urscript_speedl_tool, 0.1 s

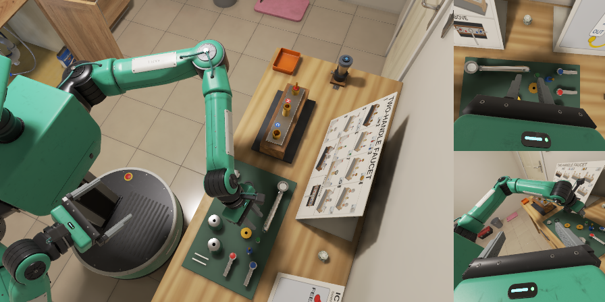R -338 757 247, 61 35 71, 68 23 -69, 110. L 11 1011 259, 43 86 -26, -51 -1 -86, 34. Base. Camera 1937, -7 90 44, 100 7 0

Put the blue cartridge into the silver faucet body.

speedl(in_tool([-0.001, 0.001, -0.003, 0.00, 0.00, 0.00]), a=5) # right
rq_move(0) # right
speedl(in_tool([0.015, 0.184, 0.062, 0.06, -0.04, -0.11]), a=5) # left
rq_move(176) # left
set_base([0.000, 0.000, 0.00])
